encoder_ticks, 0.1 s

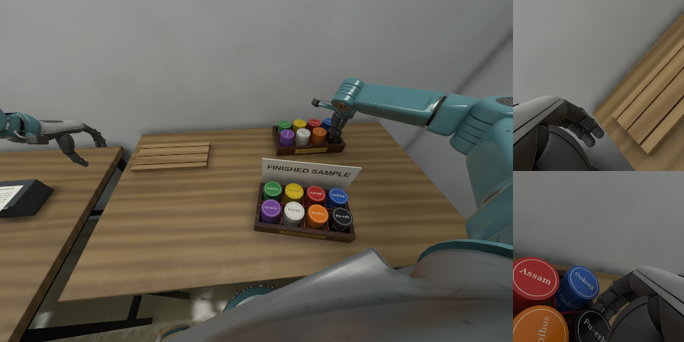R joints 85 64 -90 86 47 -77 91, 548 -508 81, 0 -1 -100, 50 -87 1, 46, tips 14 16 124, 21 77 125, 4 77 125. L joints 94 46 -90 66 91 -50 -4, 658 316 143, 0 0 -100, -92 38 0, 65, tips 15 -7 125, 22 -87 125, 4 -86 125. Torso joints 306. Base. Head -20 51. Camera 140 -26 515, 58 -21 -78, -35 -94 0
3016,2777,1023,3025,2581,1176,3080,46,14,16,124,21,77,125,4,77,125,3119,2570,1026,2794,3086,1476,2007,65,15,-7,125,22,-87,125,4,-86,125,306,0,0,2048,1818,2633

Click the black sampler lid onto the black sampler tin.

3022,2780,1029,3029,2586,1168,3073,32,18,52,114,20,53,119,4,65,122,3119,2570,1026,2793,3086,1476,2007,65,15,-7,125,22,-87,125,4,-86,125,306,0,0,2048,1818,2633
